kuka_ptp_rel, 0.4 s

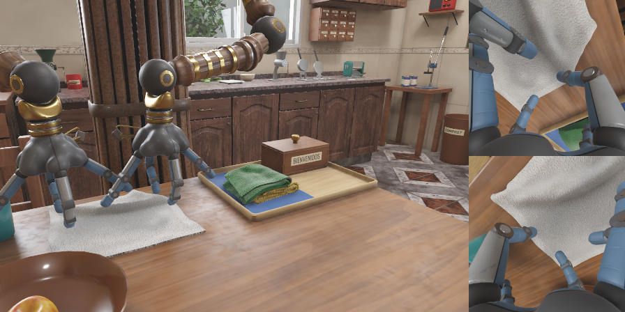R joints 91 46 -131 103 36 -71 29, 424 -315 53, -1 3 -100, 99 16 0, 62, tips 0 -41 179, 146 0 157, 0 41 179, -146 0 158. L joints 25 31 -104 87 31 -79 85, 427 -91 53, 1 -2 -100, -99 -17 0, 62, tips 0 41 179, 141 0 162, 0 -41 179, -146 0 157. Torso joints 609. Base. Camera 1168 -297 389, -83 46 -30, 48 87 0

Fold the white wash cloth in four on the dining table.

R: PTP_REL {A1 -0.30, A2 -0.96, A3 -0.55, A4 -3.10, A5 -0.43, A6 2.25, A7 -0.87}
R: GRIP(61.6)
L: PTP_REL {A1 -1.78, A2 -0.38, A3 0.31, A4 -3.38, A5 -0.02, A6 2.70, A7 -0.16}
L: GRIP(61.7)
